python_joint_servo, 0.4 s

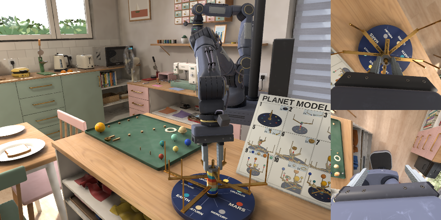R joints -19 6 15 91 -18 94 34, 353 -131 1247, 0 0 -100, 0 -100 0, 110. L joints 81 41 -36 59 28 56 11, -40 801 954, -11 17 -98, 84 54 0, 29. Torso joints 576. Base. Camera -215 1416 1317, 45 -85 -29, -89 -46 -3
right.servo_j([-0.327, 0.107, 0.255, 1.586, -0.317, 1.648, 0.590])
right.gripper.move(0.110)
left.servo_j([1.410, 0.717, -0.633, 1.023, 0.496, 0.984, 0.187])
left.gripper.move(0.029)
torso.move(0.576)
base.move(0.000, 0.000, 0.000)

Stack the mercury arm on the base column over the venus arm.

left.servo_j([1.409, 0.720, -0.634, 1.021, 0.494, 0.990, 0.189])
left.gripper.move(0.039)
